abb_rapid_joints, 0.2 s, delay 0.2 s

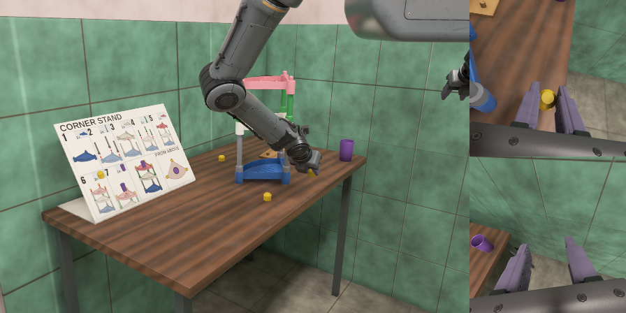R joints 83 75 -114 111 -13 -45 -67, 563 -431 1039, 76 -20 -62, -26 -97 0, 48. L joints 31 28 -79 73 2 -16 -129, 534 49 788, 61 -47 -64, -61 -80 0, 25. Torso joints 623. Base. Camera -702 424 1245, 95 -8 -31, -8 -100 1
T_ROB_R: MoveAbsJ [82.9,74.9,-114.1,110.9,-13.4,-44.9,-66.8], vmax, fine, tool0;
T_ROB_R: g_MoveTo 48.2;
T_ROB_L: MoveAbsJ [31.1,27.5,-78.5,73.1,1.6,-16.5,-128.7], vmax, fine, tool0;
T_ROB_L: g_MoveTo 24.8;
Set_torso [622.5];
Set_base [0.0,0.0,0.0];

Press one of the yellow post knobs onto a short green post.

T_ROB_R: MoveAbsJ [82.9,74.9,-114.1,110.9,-13.4,-45.0,-66.7], vmax, fine, tool0;
T_ROB_L: MoveAbsJ [33.8,35.4,-74.6,92.8,-4.4,-30.7,-123.4], vmax, fine, tool0;
T_ROB_L: g_MoveTo 0.5;
